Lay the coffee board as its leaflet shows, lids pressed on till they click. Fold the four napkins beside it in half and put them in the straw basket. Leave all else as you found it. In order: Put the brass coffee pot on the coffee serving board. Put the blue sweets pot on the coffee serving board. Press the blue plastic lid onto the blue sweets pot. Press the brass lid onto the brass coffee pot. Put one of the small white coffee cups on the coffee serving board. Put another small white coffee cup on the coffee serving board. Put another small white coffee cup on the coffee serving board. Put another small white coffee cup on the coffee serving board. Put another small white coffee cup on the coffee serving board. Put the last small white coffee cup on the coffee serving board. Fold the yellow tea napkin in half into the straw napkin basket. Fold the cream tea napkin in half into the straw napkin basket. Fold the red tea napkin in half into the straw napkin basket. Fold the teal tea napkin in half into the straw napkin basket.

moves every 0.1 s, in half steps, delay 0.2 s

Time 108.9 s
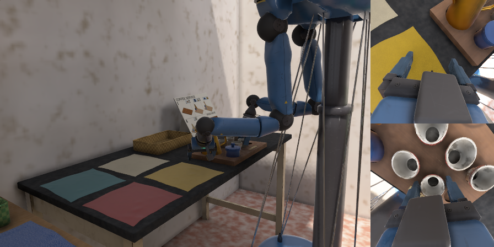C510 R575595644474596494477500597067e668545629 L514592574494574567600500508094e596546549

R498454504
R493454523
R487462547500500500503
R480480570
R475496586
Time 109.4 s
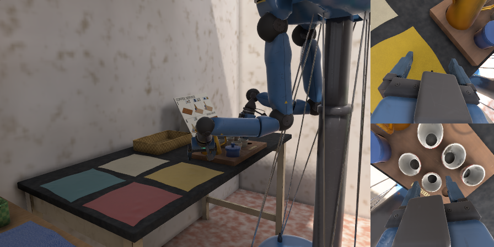C510 R575586646474596494477500597067e665545629 L514592574494574567600500508094e596546549

R473502589
R475502590500500500505
R474502592
R475502590
R475502590
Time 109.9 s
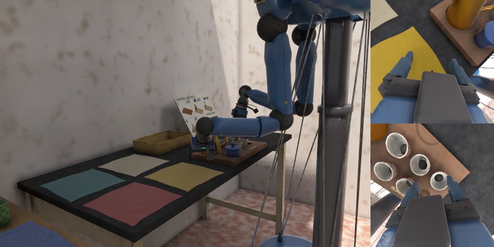C510 R568584669474596494477500597072e650547633 L514592574494574567600500509094e596546549

R475502590
R475500590
R475500590502500501503
R475502590
R475502590502502501505
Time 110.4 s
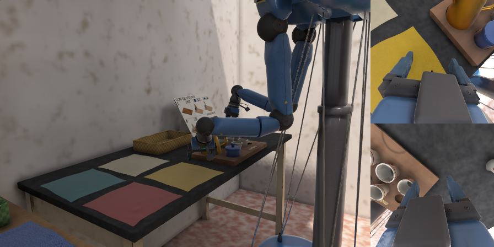C510 R561585694474596493477501597072e635545646 L514592574494574567600500508094e596546549

R475500590
R475500590
R475500590501500498500
R475502590
R477506586
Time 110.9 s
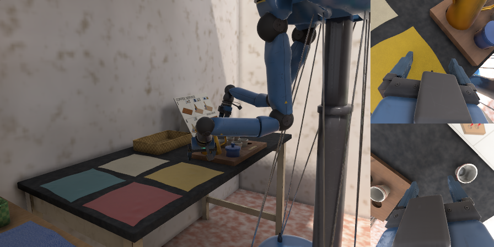C510 R554585720474596494478500597077e622537664 L514592574494574567600500509094e596546549

R478514578502500501503
R486526549
R495538520
R500542504
R500540500
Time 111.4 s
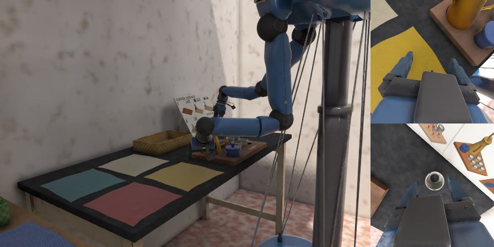C510 R549589741474596494477500597077e612524681 L514592574494574567600500509094e596546549

R499530497
R499518497
R500508500
hold
hold
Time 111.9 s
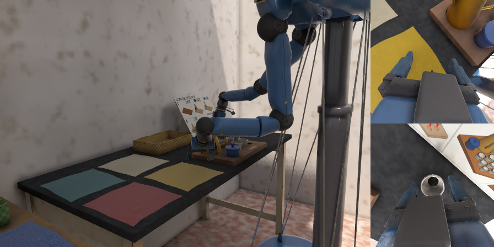C510 R548598741474596494477500597080e611521683 L514592574494574567600500508094e596546549

hold
R500500500500500500496
hold
hold
hold
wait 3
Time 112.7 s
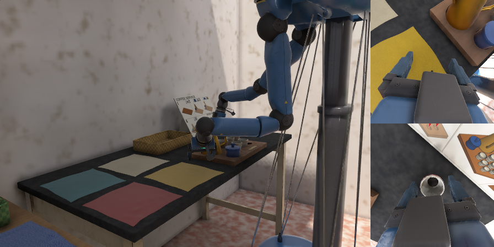C510 R548599741474596494477500597080e611521684 L514592574494574567600500508094e596546549

R500500500500500500496
hold
R500498500500500500496
hold
R501500498500500500496
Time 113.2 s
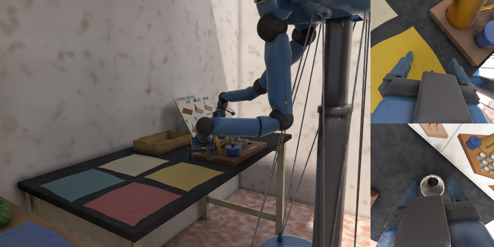C510 R548599741474596494477500597072e611521684 L514592574494574567600500508094e596546549

hold
R500500500500500500496
hold
R500498500500500500496
hold
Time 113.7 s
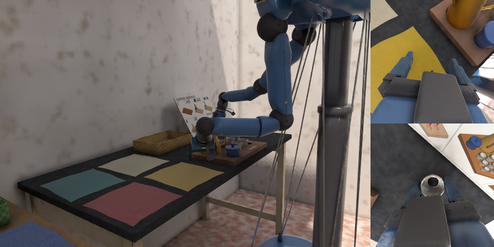C510 R548599741474596494477500597060e611521684 L514592574494574567600500508094e596546549

R500500500500500500496
hold
R500500500500500500496
hold
hold
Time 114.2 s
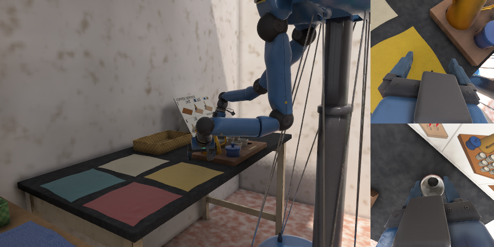C510 R548598741474597494477500597055e610521684 L514592574494574567600500508094e596546549

R500492500
R500482500
R501468498
R504458495
R515454483
R527460466
R541478446
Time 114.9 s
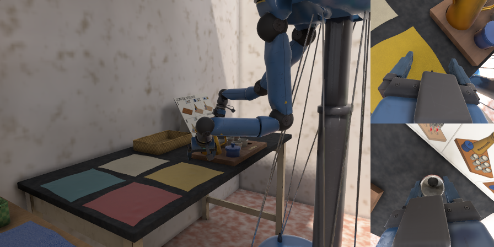C510 R549592741474597494477500597055e612523682 L514592574494574567600500508094e596546549

R553492430
R556498423
R556500423
R558502424
R558502424
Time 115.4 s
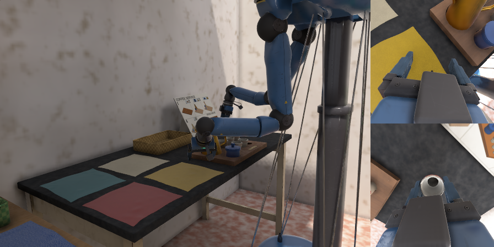C510 R560586726474596495477499597055e624537666 L514592574494574567600500508094e596546549

R556500423
R556500423
R558500424
R556500423
R555500422
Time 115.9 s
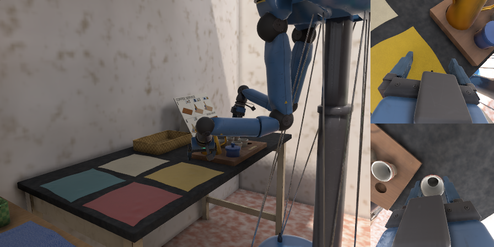C510 R576586705474596495477499597055e639545646 L514592574494574567600500508094e596546549

R550500422
R541500418
R528502412
R512502408
R495502412
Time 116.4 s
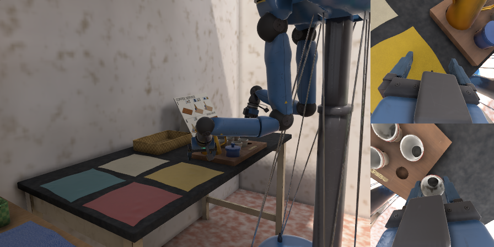C510 R590586682474596495477499597055e655546626 L514592574494574567600500508094e596546549

R473506421
R461510437
R470518466
R485522489
R496518498
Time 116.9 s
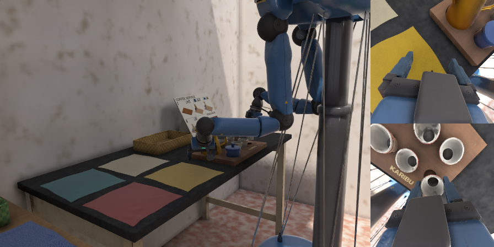C510 R587587660475597495477499597055e669544621 L514592574494574567600500508094e596546549

R500510500
hold
hold
hold
R499502502
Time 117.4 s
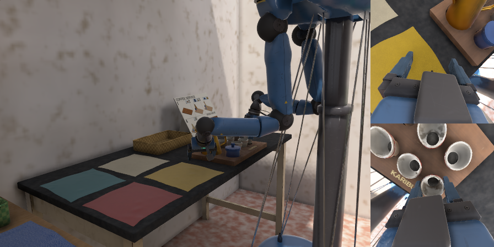C510 R585591658474596494477500597055e669544622 L514592574494574567600500508094e596546549

R502504501
R502508501
R502512501
R500512500
R500512500
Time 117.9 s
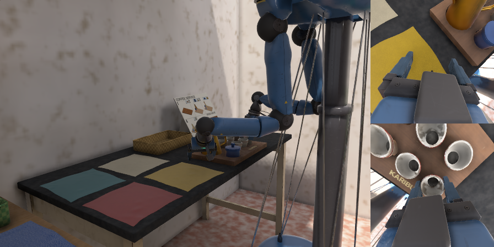C510 R585593659474596494477500597055e669544622 L514592574494574567600500508094e596546549

R500510500
hold
hold
R500500500500500500512
hold
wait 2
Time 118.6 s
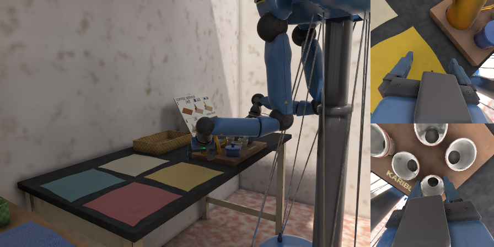C510 R585595659474596494477500597055e669544621 L514592574494574567600500508094e596546549

hold
hold
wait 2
R501492498
R501480498500500500497
R500464500
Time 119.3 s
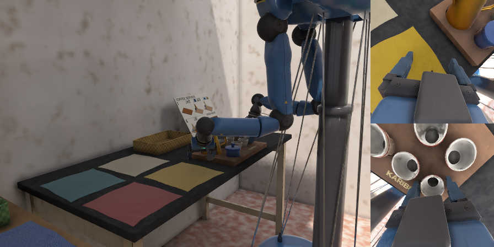C510 R585595659474596494477500597067e669544621 L514592574494574567600500508094e596546549

R503450499
R518444486497498505500
R537446473497494512500
R553452463497490516496
R561462456494490517500
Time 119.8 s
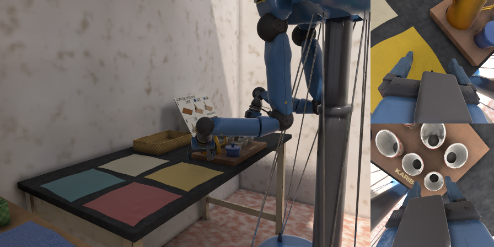C510 R587585657473596493477500597064e670543620 L514592574494574567600500508094e596546549

R548474463496492514496
R530484479498494510500
R513494491
hold
hold
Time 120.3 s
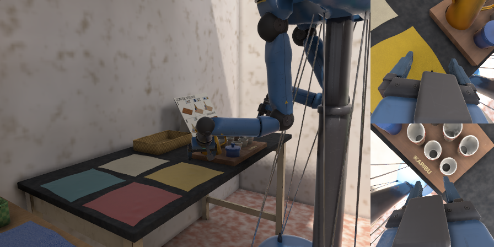C510 R600575648461591488469499595056e683535605 L514592573494574567600500508094e596546549

hold
hold
B500504500
B501511500
B503519500
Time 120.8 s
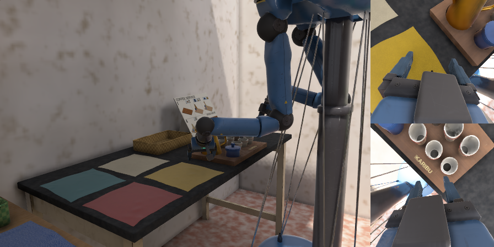C510 R600575648461591487469500595056e683535604 L514592574494574567600500508094e596546549

B504527500
B505534500
B505540500
B506545501
B507550501
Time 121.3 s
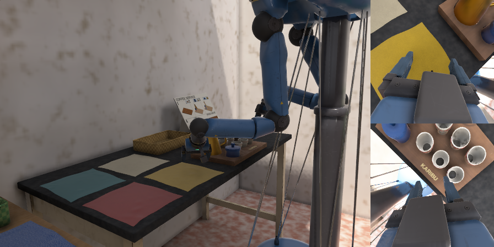C510 R592575640461591487469500595056e675535596 L506592566494574567600500509094e588546541

B507554500
B507557500
B508559501
B508559501
B508559500
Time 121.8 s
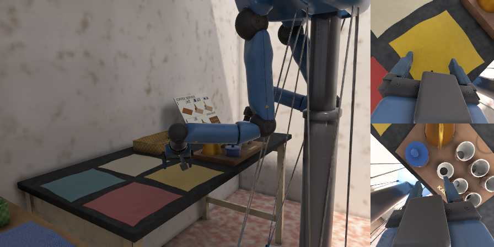C510 R572575619461591487469500595056e655535575 L486592545494574567600500509094e568546520

B508558500
B507555500
B507552501
B506548501
B506543500
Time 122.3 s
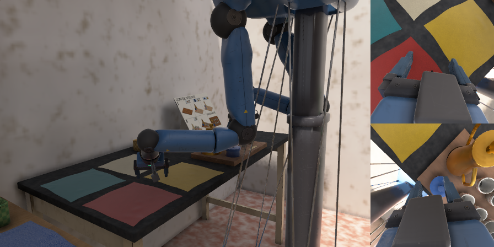C510 R548575595461591487469500595056e632535552 L463592521494574567600500509094e545546497

B505537500
B504531500
B503524500
B502516500
B501508500
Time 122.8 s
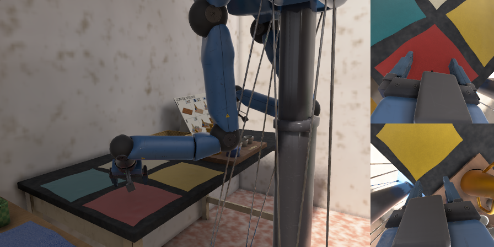C510 R532575578461591487468500595056e616535535 L446592504494574567600500509094e529546480

hold
hold
hold
hold
hold
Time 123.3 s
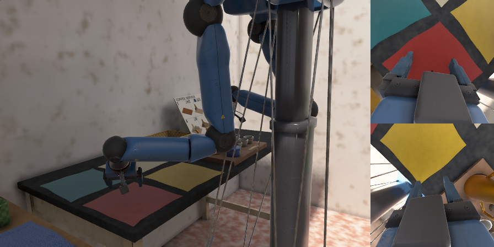C510 R529575576461591487468500595056e613535532 L444592501494574567600500509094e526546477

hold
hold
hold
hold
E509500
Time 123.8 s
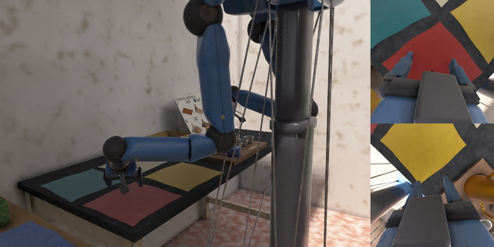C510 R529575575461591487468500595056e613535532 L443592501494574567600500509094e526546477

E532498
E563497
E587496
E593495
E577496
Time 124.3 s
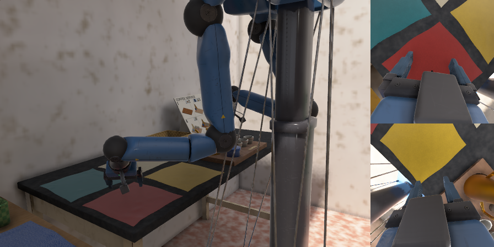C510 R529575575461591487468500595056e613535532 L444592501494574567600500509094e526546477

E547498
hold
hold
hold
hold
